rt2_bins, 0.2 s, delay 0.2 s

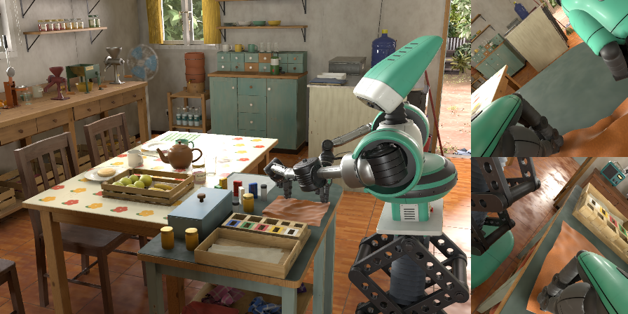R 328 -295 820, 1 0 -100, -5 100 0, 0, tips 13 43 125, 22 47 124, 6 49 126, -10 43 56, -22 42 51. L 490 -291 819, -1 -21 -98, -3 98 -21, 0, tips 14 -43 125, 24 -46 124, 6 -48 125, -10 -43 56, -22 -42 51. Base. Camera -80 1595 1594, 38 -88 -29, -92 -39 -2

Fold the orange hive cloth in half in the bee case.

0 128 131 136 128 128 128 254 127 118 133 129 133 131 129 134 131 128 127 130 128 127 130 128 132 136 131 128 128 255 126 138 133 130 122 131 129 123 131 128 129 131 128 129 130 128 128 128
